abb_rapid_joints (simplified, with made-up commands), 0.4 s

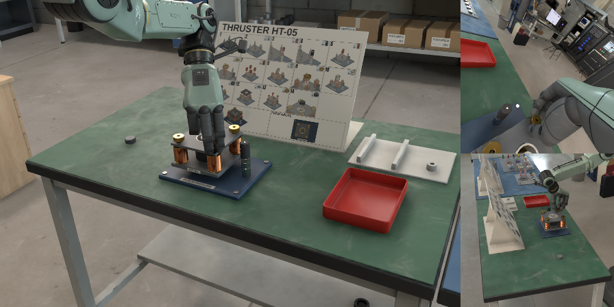R joints -18 45 30 -18 -108 150, 617 95 109, 1 0 -100, -68 -74 0, 16, tips 19 38 148, 31 72 150, 8 74 150, -13 52 67. Torso joints 824. Base. Camera 18 -589 565, 60 64 -47, 71 -71 -5
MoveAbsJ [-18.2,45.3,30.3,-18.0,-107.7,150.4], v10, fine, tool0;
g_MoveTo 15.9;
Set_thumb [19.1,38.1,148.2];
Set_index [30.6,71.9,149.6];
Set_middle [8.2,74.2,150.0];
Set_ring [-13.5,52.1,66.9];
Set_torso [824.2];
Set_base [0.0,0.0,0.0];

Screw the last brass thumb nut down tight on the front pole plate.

MoveAbsJ [-18.5,44.8,31.2,-18.4,-107.9,149.5], v10, fine, tool0;
g_MoveTo 18.3;
Set_thumb [19.1,37.2,148.2];
Set_index [30.8,73.0,149.5];
Set_middle [8.1,75.3,150.0];
Set_ring [-13.5,52.1,66.8];
Set_base [0.1,0.0,0.0];
